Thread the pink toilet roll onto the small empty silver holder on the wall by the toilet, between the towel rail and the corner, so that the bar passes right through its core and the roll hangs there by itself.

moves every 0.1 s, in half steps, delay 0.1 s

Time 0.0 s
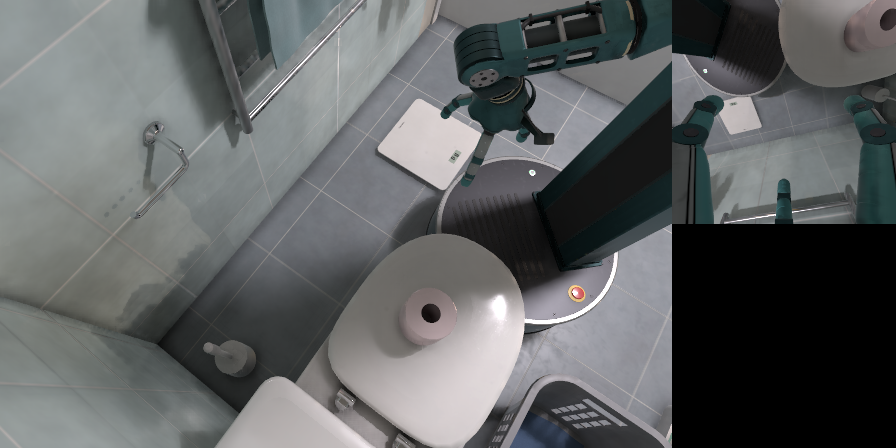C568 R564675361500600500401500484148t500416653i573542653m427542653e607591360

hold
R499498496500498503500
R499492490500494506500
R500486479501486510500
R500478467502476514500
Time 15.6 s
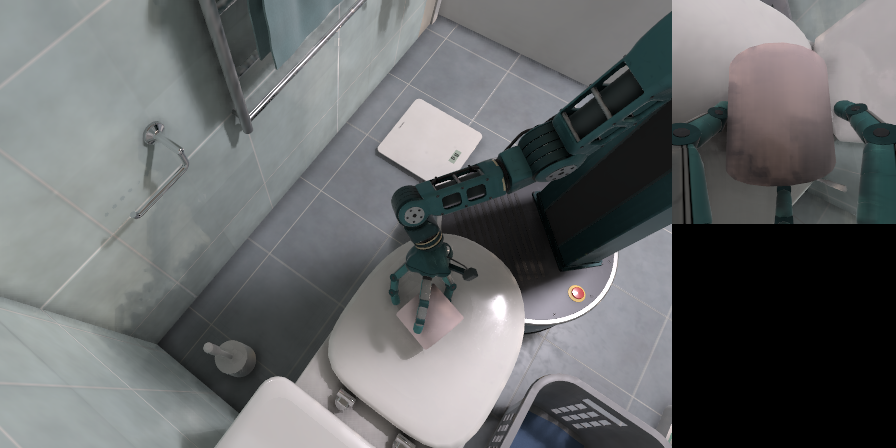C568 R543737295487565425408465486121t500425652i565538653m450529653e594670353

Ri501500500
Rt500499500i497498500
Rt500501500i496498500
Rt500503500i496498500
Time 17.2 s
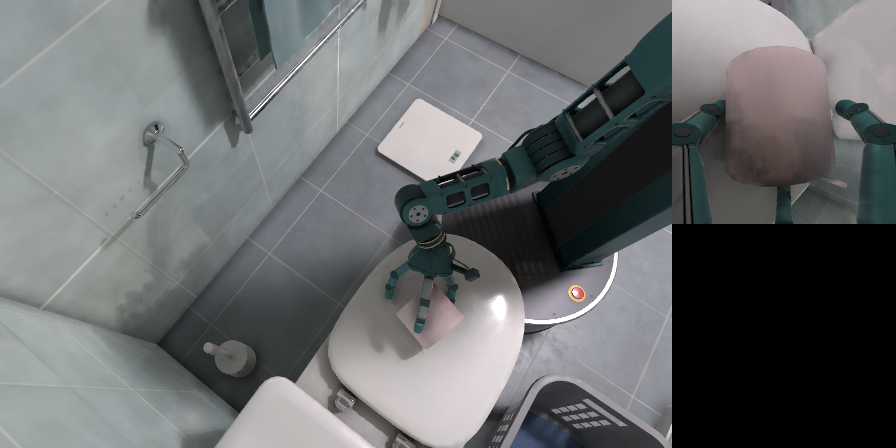C568 R544736296484565426407465489131t500426652i564537653m436537653e597671354

R532460511504534499500
R528450507503536500500
R523444501503538500500
R517442495504538499500
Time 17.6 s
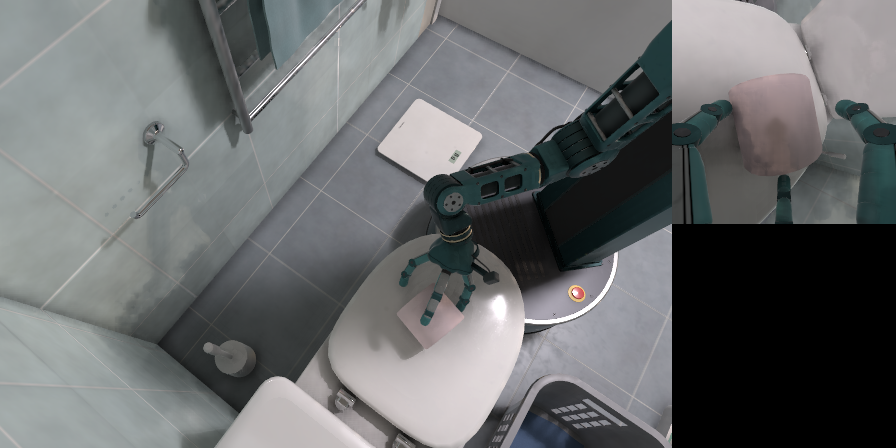C568 R549728298468568434407465510131t500426652i564537653m436537653e613674358

R509446489504538499500
R504454483504538499500
R499464482504536499500
R499472482501534499500
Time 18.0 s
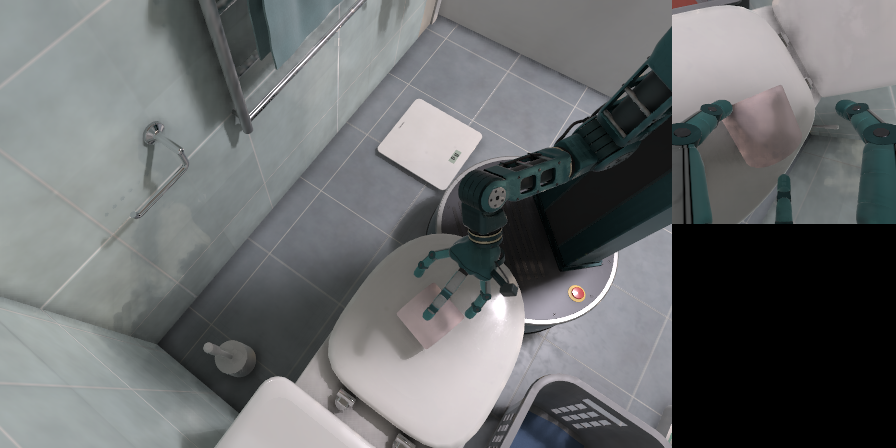C568 R551717297452571448412465534131t500426652i564537653m436537653e622674361

R501484486501526499500
R503492492500516500500
R502496496500506500500
R500498500500502500500
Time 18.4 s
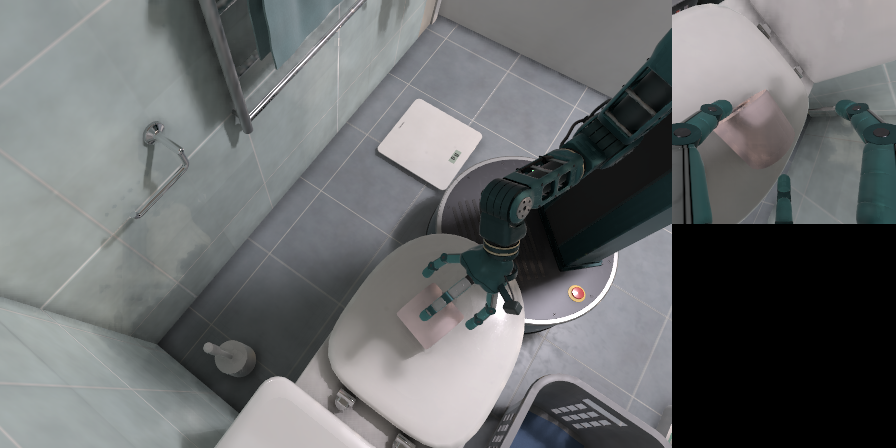C568 R551713294444572459420465549131t500426652i564537653m436537653e623674363

hold
hold
R499504499
R497508497503498497500
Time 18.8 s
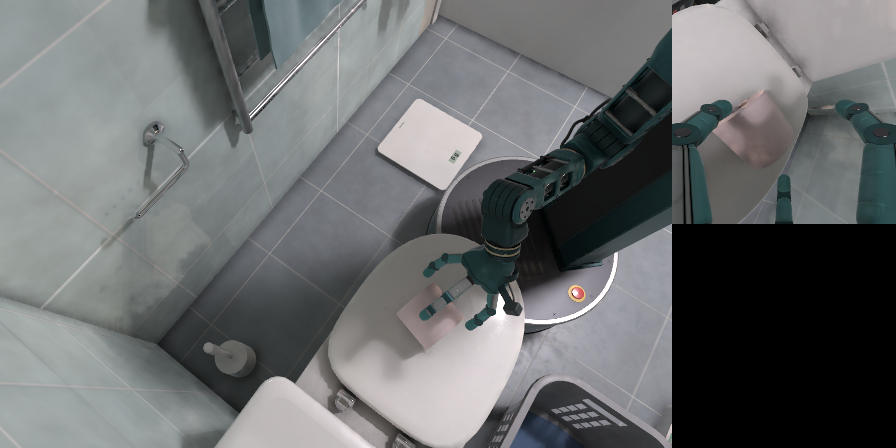C568 R551712294443572460421465550131t500426652i564537653m436537653e624674363

R495514494503496494500
R495518491505496493500
R493522490505496493500
R493522490506494495500
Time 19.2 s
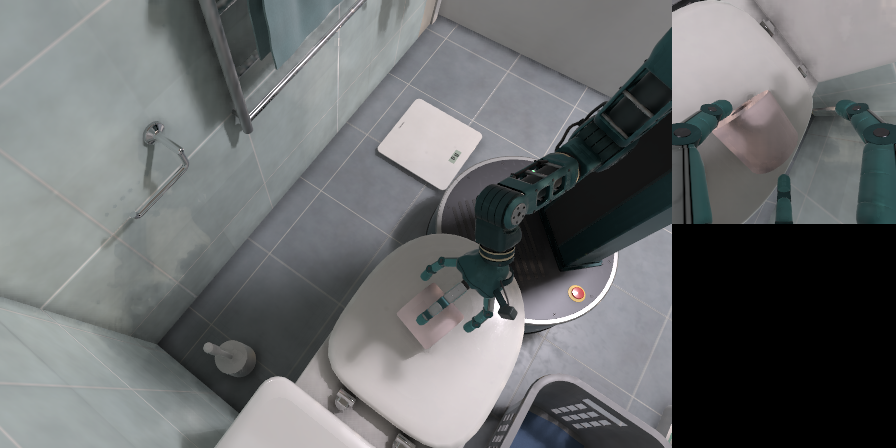C568 R550716293447575460418467547131t500426652i564537653m436537653e621674361

R493516493504494496500
R496512496503498494500
hold
R500500500500500500500
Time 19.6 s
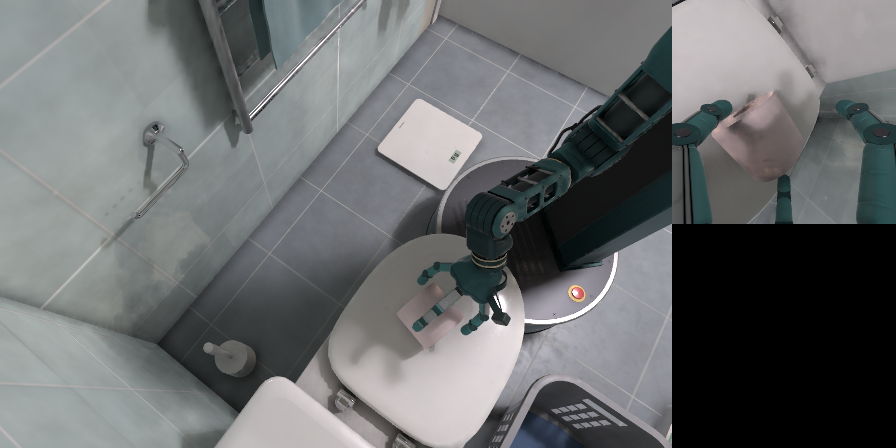C568 R549719291451578461416469544131t500426652i564537653m436537653e617674358

hold
R500500500t500504500i497498500m504498500
hold
Rt500504500i497498500m504498500
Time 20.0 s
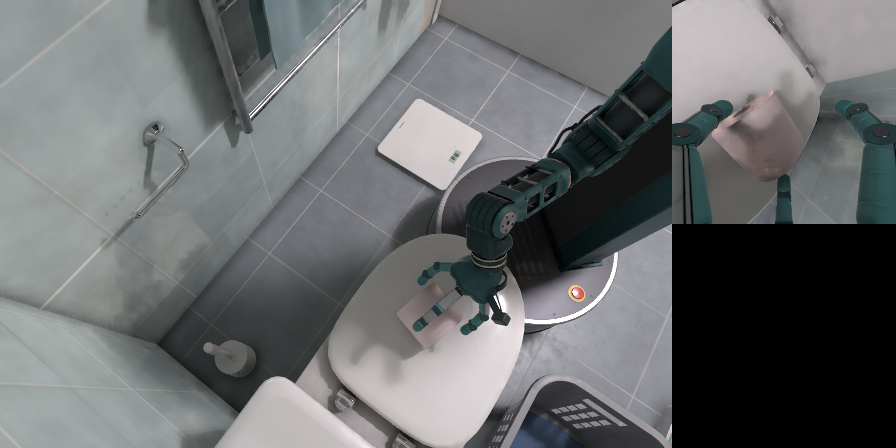C568 R549719291450578461416468544128t500428652i563536653m437536653e617674358

Rt500503500i497498500m504498500
Ri496498500m504498500
Rt500502500m504498500
Rt500503500i496498500m504498500
Rt500503500i496498500m504498500
Rt500503500i496498500m504497500
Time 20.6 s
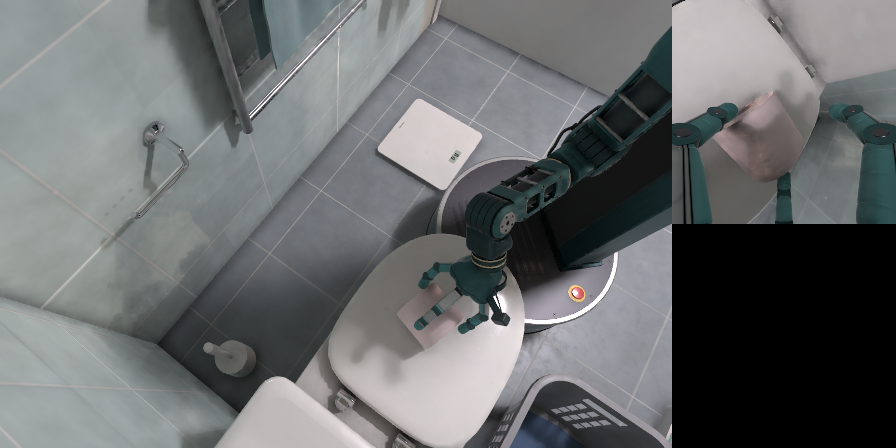C568 R549719291450578461416468544115t500433652i557533653m444532652e617674358

Rt500503500i496498500m504497500
Rt500503500i496498500m505497500
Rt500499500i496498500m500500501
Ri496498500
Ri496498500m499500500
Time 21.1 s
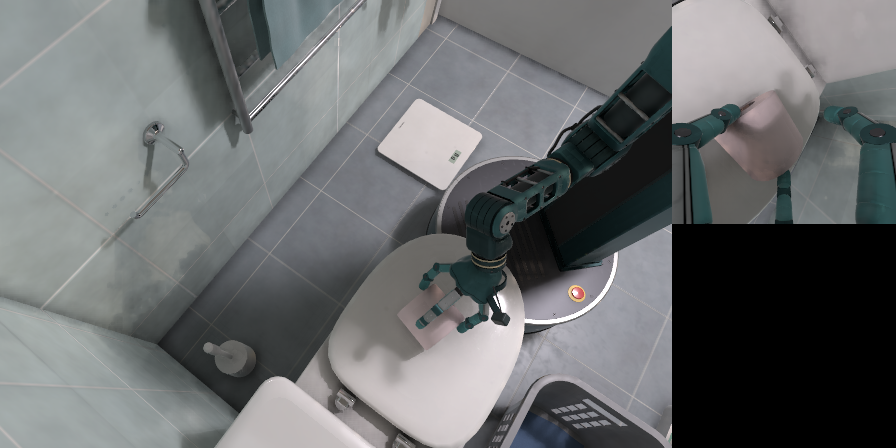C568 R549719291450578461416468544108t500434652i551529653m446531653e617674358

Ri496498500m499500500
Ri496498500
Ri496498500
Ri496498500
Ri496498500
Ri496498500m499500500
Ri496498500
Ri496498500
Ri496497500
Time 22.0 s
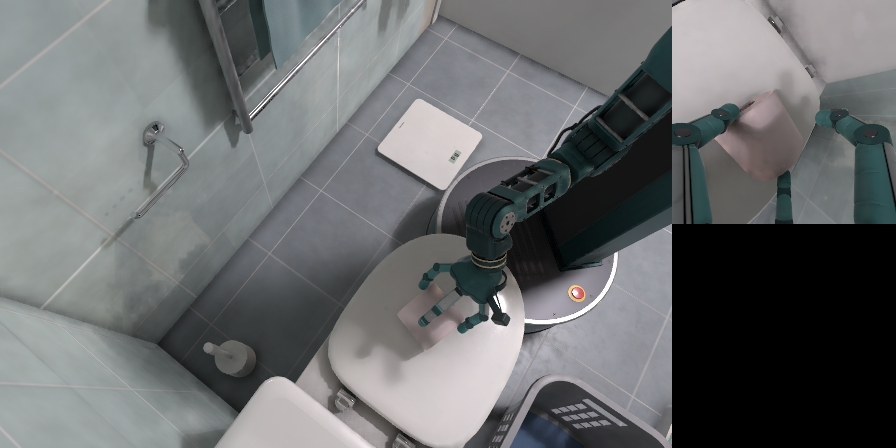C568 R549719291450578461416468544102t500434652i542524653m445532653e617674358

Ri496497500
Ri496497500
Ri496497500
Ri495497500
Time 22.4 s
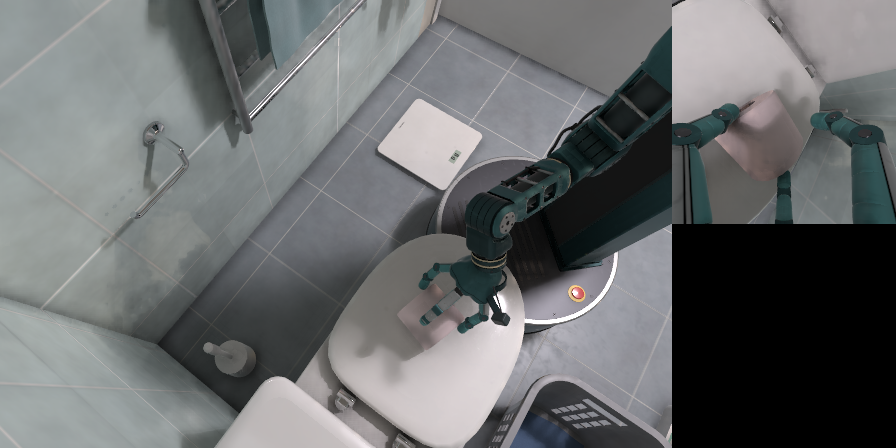C568 R549719291450578461416468544099t500434652i538522653m445532653e617674358

Ri495497500
Ri495497500
Ri495497500
Ri495497500
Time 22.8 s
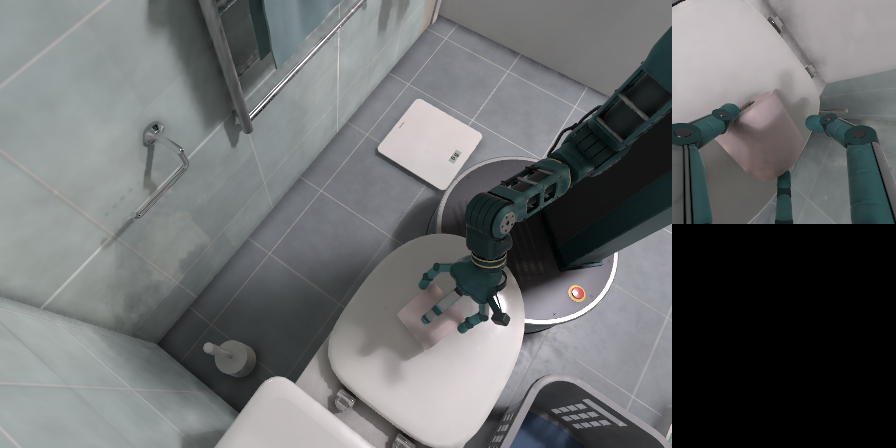C568 R549719291450578461416468544094t500434652i532518653m445532653e617674358

Ri495497500
Ri495497500
Ri495497500
Ri495497500
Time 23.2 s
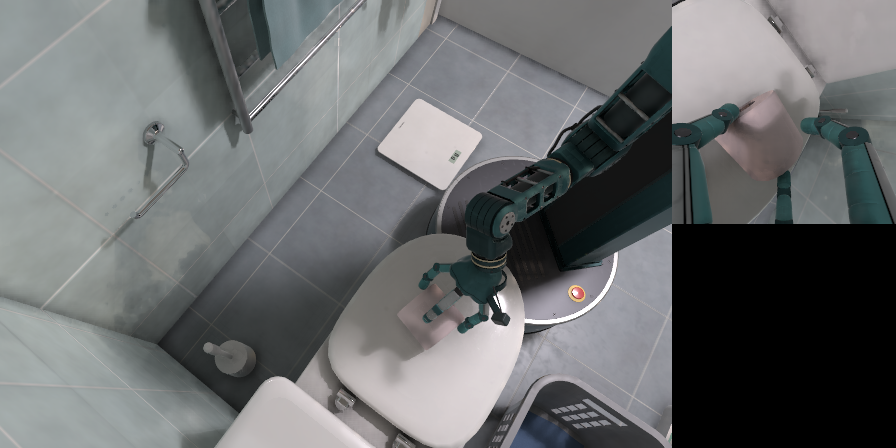C568 R549719291450578461416468544090t500434652i526515653m445532653e617674358

Ri495497500
Ri495497500
Ri495497500
Ri495497500
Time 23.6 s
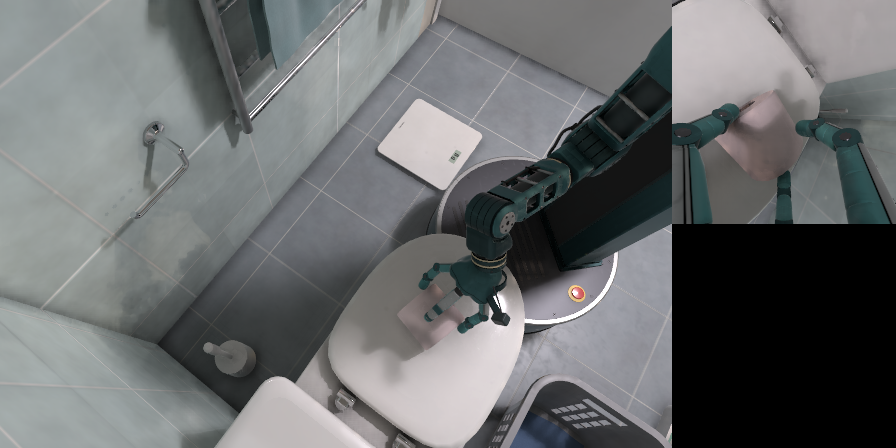C568 R549719291450578461416468544086t500434652i521512653m445532653e617674358

Ri495497500
Ri495497499
Ri495497499
Ri495497500
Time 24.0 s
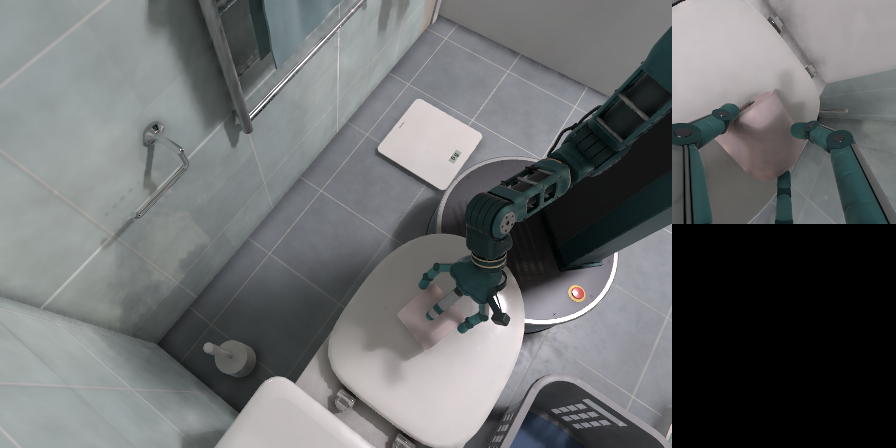C568 R549719291450578461416468544081t500434652i515509652m445532653e617674358

hold
Ri496498500
Ri495497500
Ri495497500
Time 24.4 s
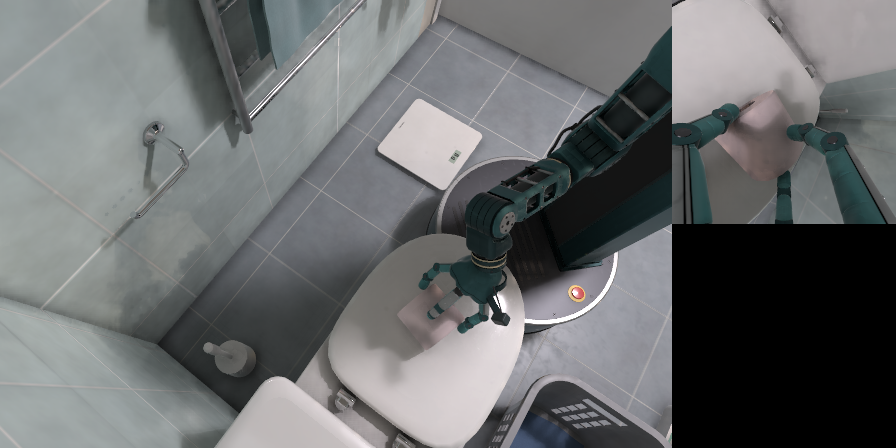C568 R549719291450578461416468544077t500434652i510506653m445532653e617674358

Ri495497500
Rt500508500i498499499m501500500
Rt500519500i488493492m514492500
Rt500506501i498499500m501500500
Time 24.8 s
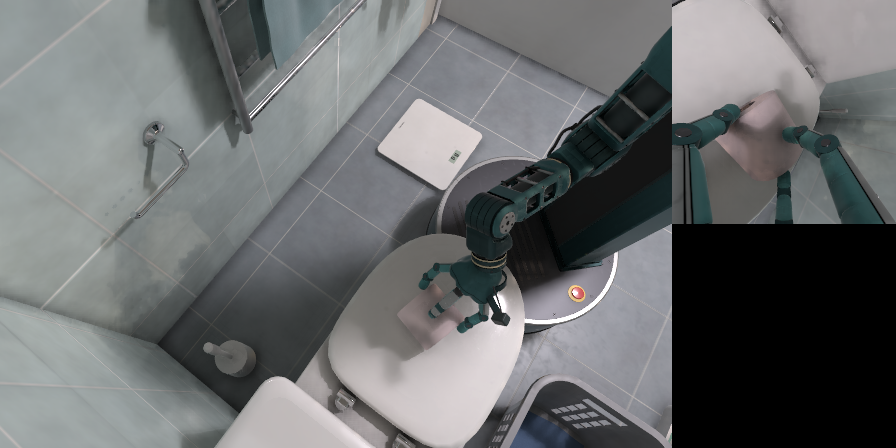C568 R549719291450578461416468544072t500437652i505503652m445532653e617674358

Rt500509500i493496496m510494500
Rt500518499i487492490m525486498
Rt500530495i476486477m538479493
Ri480488481m538479493
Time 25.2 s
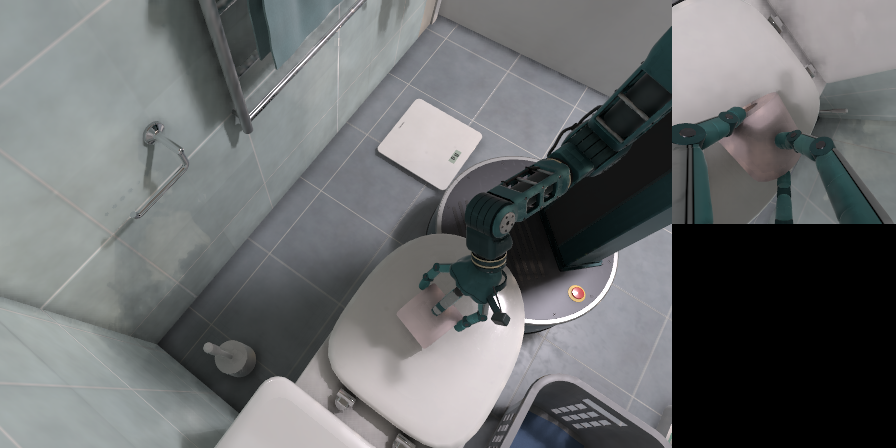C568 R549719291450578461416468544067t500442652i494496645m447531653e617674358

R499498501t500530495i488493490m538479492
R497492500i498499501
R493484501i502501505m535481492
R487474501i502501503m534482491
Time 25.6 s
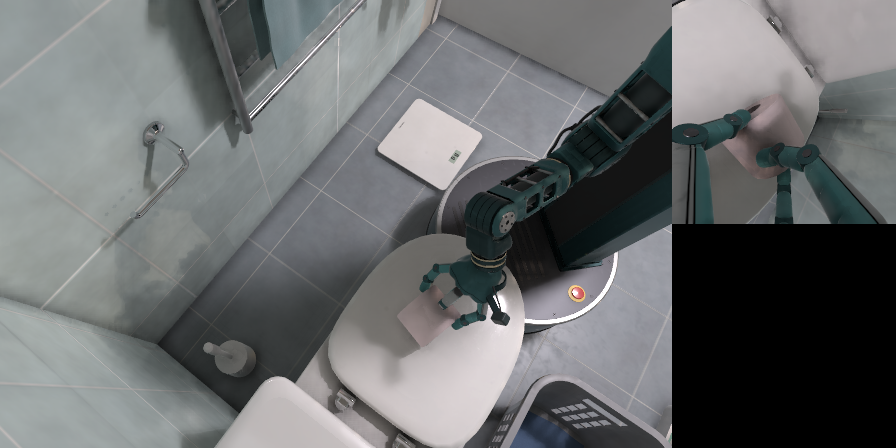C568 R548718291450578461416468544070t500449652i479488633m453527653e617674358

R474464502498502504500i500500501m533482492
R460456501500506508500i499499499m533483492
R442450502499510514500m532483492
R428446501496514520500m532483492
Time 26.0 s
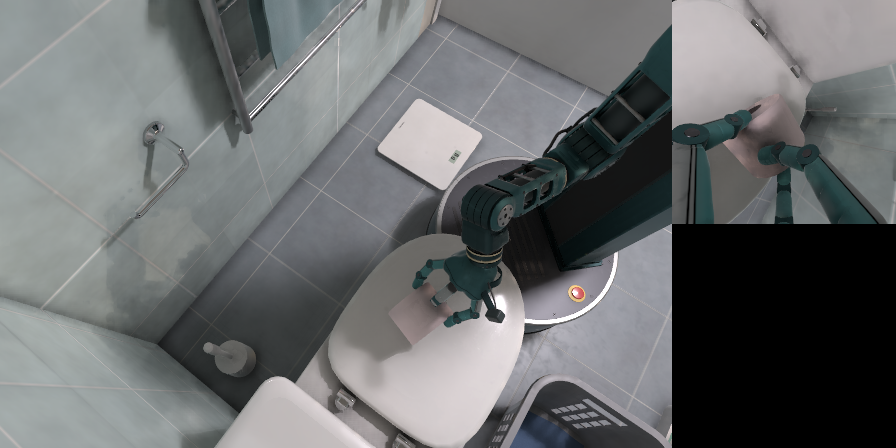C568 R542711292446575462418465546069t500449652i479488634m454527653e614674357

R415444502495518524500m533483492
R409444501495520527500m533483492
R405444503495520527500m533484492
R405444503495520527500m533484492
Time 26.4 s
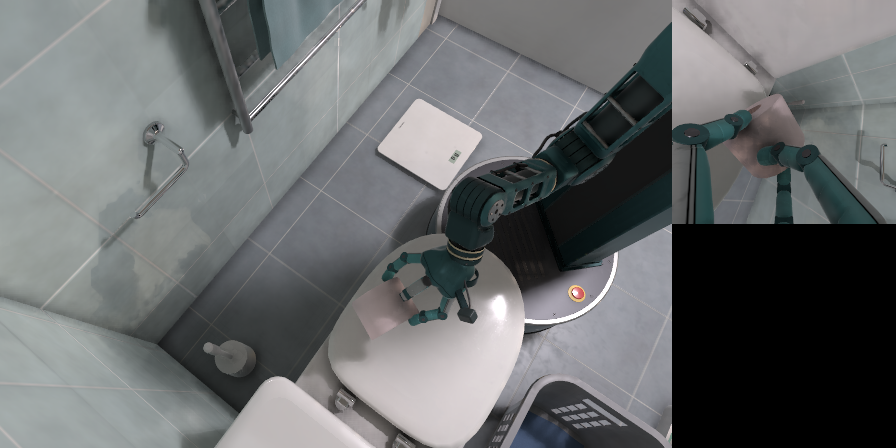C568 R524699292430564467432454557069t500449652i479488634m454527653e608673353

R405444503493520528500m533484492
R405444503494518529500m533484492
R405444503496518528500m533484492
R405444503495520527500m533484492
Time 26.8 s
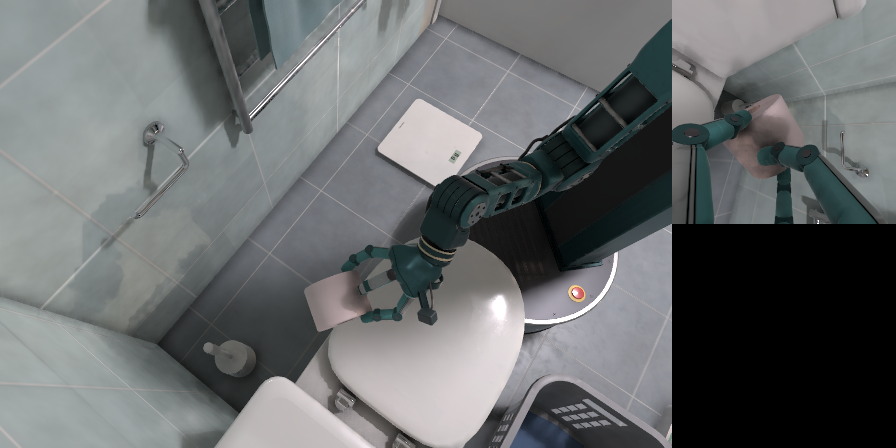C568 R503687293415547476450445567069t500449652i479488634m454527653e600671349

R404444501493520528500m533484492
R404444501494520529500m533484492
R404444501496520528500m533485492
R404444501495520527500m533485492
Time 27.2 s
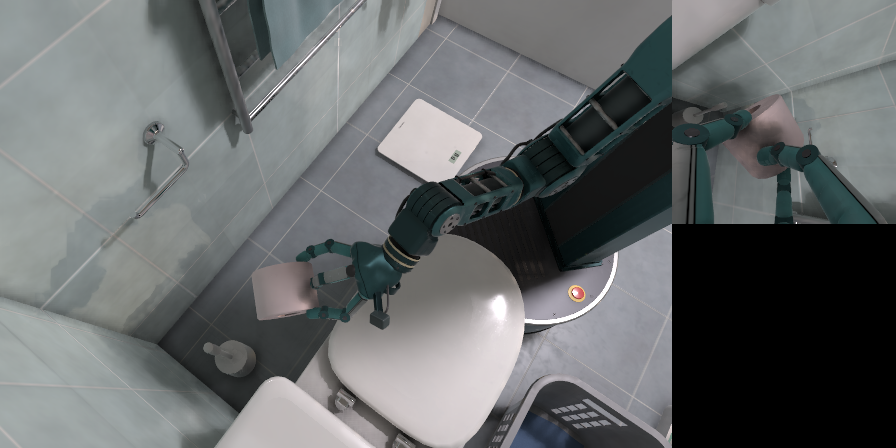C568 R483675293405529487472440575069t500449652i479488634m454527653e590667344

R405444503495518527500m533485492
R405446503495518527500m533485492
R412450502495518527500m533485492
R426456499496516522500m534485492
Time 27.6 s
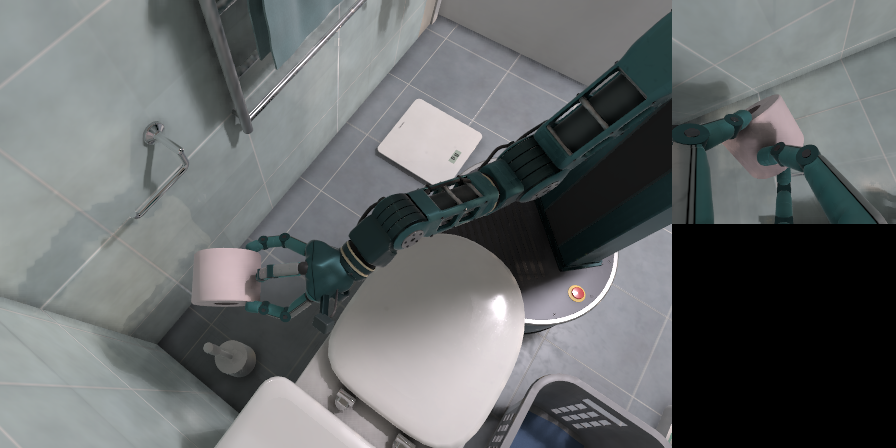C568 R461662295400508501496440580069t500449652i479488634m454527653e575658337

R445466499496510517500m534485492
R462476500497506511500m534485492
R479488500498504507500m534485492
Rm534485492
